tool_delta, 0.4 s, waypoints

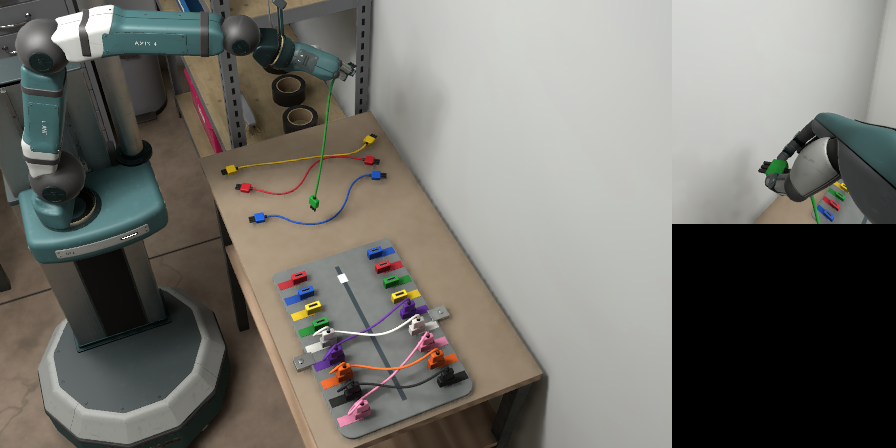R 13 980 1248, 49 64 59, 77 0 -64, 10, tips 16 30 124, 15 64 125, 7 45 63. Base. Camera 1434, 0 76 65, 100 0 0

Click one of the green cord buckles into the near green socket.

R493556479492500506490t501522492i504478492m500501499 B500500500
